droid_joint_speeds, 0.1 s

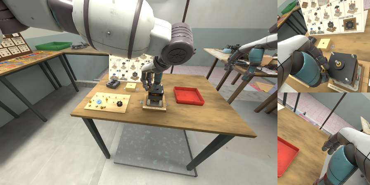R joints -12 105 63 108 83 -70 37, 727 -450 219, -1 0 -100, 100 -5 -1, 90, tips 22 3 153, 34 113 155, 9 113 154. L joints 153 21 -105 116 82 -98 130, 662 -26 142, 0 -2 -100, -77 -64 1, 7, tips 21 -44 153, 34 -71 155, 9 -72 154. Torso joints 278. Base. Head 4 38. Camera 265 5 419, 79 6 -61, 7 -100 0

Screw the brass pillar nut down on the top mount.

[-0.01, 0.01, -0.01, -0.02, 0.00, 0.02, -0.01, 0.24, 0.000, 0.000, 0.000, 0.000, 0.000, 0.000, 0.000, 0.000, 0.000, -0.01, -0.01, 0.00, -0.01, 0.00, 0.00, 0.00, 1.00, 0.000, 0.000, 0.000, 0.000, 0.021, 0.000, 0.000, -0.015, 0.000, 0.000, 0.000, 0.000, 0.00, 0.00, 0.00]
